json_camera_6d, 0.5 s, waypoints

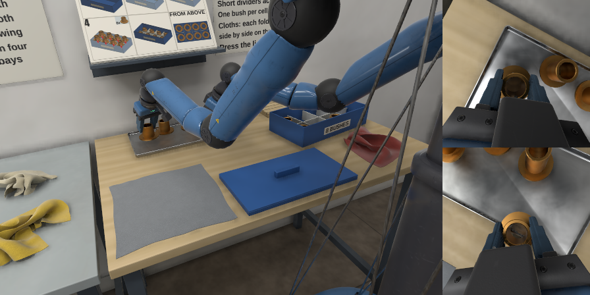R -52 -89 1104, -38 67 63, 49 -43 76, 43. L -281 -80 1109, -28 60 75, 76 -34 55, 43. Base. Camera 500, -5 -88 -47
{"right": {"position": [-0.052, -0.089, 1.104], "rotation": [-0.781, -0.601, 0.168, 0.494, -0.430, 0.756], "gripper": 0.043}, "left": {"position": [-0.281, -0.080, 1.109], "rotation": [-0.581, -0.730, 0.361, 0.764, -0.335, 0.552], "gripper": 0.043}, "base": [0.000, 0.000, 0.000]}

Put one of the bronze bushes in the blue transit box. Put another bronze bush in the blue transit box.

{"right": {"position": [0.029, -0.136, 1.049], "rotation": [-0.770, -0.613, 0.179, 0.513, -0.427, 0.744], "gripper": 0.033}, "left": {"position": [-0.209, -0.116, 1.036], "rotation": [-0.575, -0.733, 0.364, 0.769, -0.333, 0.545], "gripper": 0.033}, "base": [0.000, 0.000, 0.000]}
